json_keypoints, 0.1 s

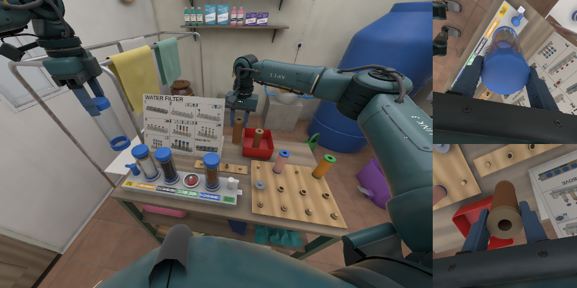R 567 -215 236, 0 0 -100, 49 87 0, 40. L 541 217 378, 0 0 -100, 100 1 0, 57. Base. Head -13 42. Camera 111 -19 565, 72 -16 -67, -22 -98 0
{"right": {"points": [566.8, -215.1, 356.1, 552.2, -240.5, 236.0, 581.5, -188.5, 236.3]}, "left": {"points": [540.9, 217.5, 497.7, 579.4, 217.5, 377.7, 502.4, 216.5, 377.7]}, "base": [0.0, 0.0, 0.000], "head": [-0.224, 0.733]}

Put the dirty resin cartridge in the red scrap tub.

{"right": {"points": [586.8, -265.4, 357.1, 574.8, -286.9, 237.1, 599.3, -243.6, 237.2]}, "left": {"points": [540.8, 217.6, 498.1, 574.4, 217.6, 378.1, 507.2, 216.7, 378.1]}}
